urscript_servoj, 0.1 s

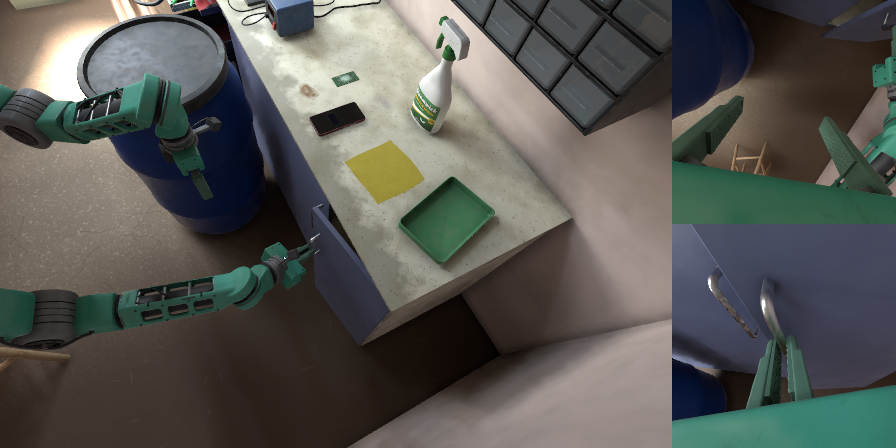R joints 13 -38 46 75 59 -40 132, 524 -244 182, 85 25 -47, 29 -96 0, 10. L joints -39 -34 94 58 72 -162 111, 328 -24 375, 0 0 -100, 0 -100 0, 104. Torso joints 73. Base. Camera 381 -584 1106, 23 37 -90, 89 -45 4
servoj([0.2195, -0.6683, 0.8054, 1.3152, 1.0384, -0.7053, 2.3093]) # right
rq_move(231) # right
servoj([-0.6735, -0.5875, 1.6333, 1.0044, 1.2585, -2.8207, 1.9313]) # left
rq_move(0) # left
set_torso([0.073])
set_base([0.000, 0.000, 0.0000])

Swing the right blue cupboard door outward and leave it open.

servoj([0.3475, -0.7683, 0.7890, 1.4233, 1.1929, -0.8507, 2.1805]) # right
rq_move(255) # right
servoj([-0.6757, -0.5783, 1.6273, 1.0020, 1.2552, -2.8176, 1.9304]) # left
set_base([0.000, 0.000, -0.0001])
